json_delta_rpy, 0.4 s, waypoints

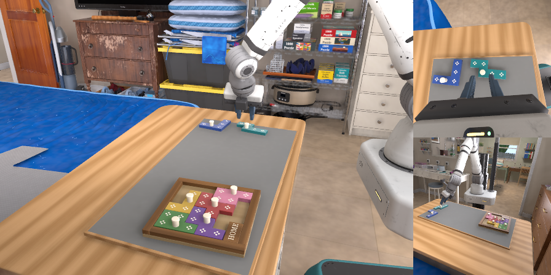R 502 -176 74, -7 -51 -86, -99 15 -1, 30. Camera 475 838 462, 13 -90 -42, -99 -15 0

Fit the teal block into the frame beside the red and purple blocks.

{"arm": {"position": {"x": -3.4, "y": -20.9, "z": -32.2}, "rotation": {"roll": -0.3, "pitch": 0.1, "yaw": -0.9}}}
